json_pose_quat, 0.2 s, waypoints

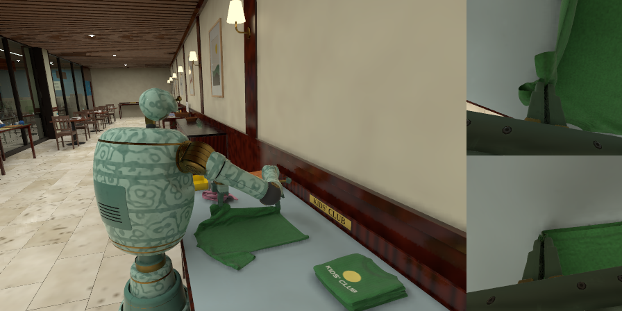R 583 -342 59, 34 -6 -94, -59 -79 -17, 4. L 340 -139 121, 11 14 -98, -63 -76 -18, 3. Base. Camera -691 -855 659, 83 51 -23, 52 -85 -3
{"right": {"position": [0.583, -0.342, 0.059], "rotation": [0.029, -0.930, 0.322, -0.175], "gripper": 0.004}, "left": {"position": [0.340, -0.139, 0.121], "rotation": [0.084, -0.938, 0.336, -0.028], "gripper": 0.003}, "base": [0.000, 0.000, 0.000]}

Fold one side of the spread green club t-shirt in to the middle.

{"right": {"position": [0.594, -0.327, 0.060], "rotation": [0.030, -0.931, 0.318, -0.174], "gripper": 0.006}, "left": {"position": [0.349, -0.127, 0.121], "rotation": [0.084, -0.939, 0.332, -0.027], "gripper": 0.006}, "base": [-0.006, -0.007, -0.008]}
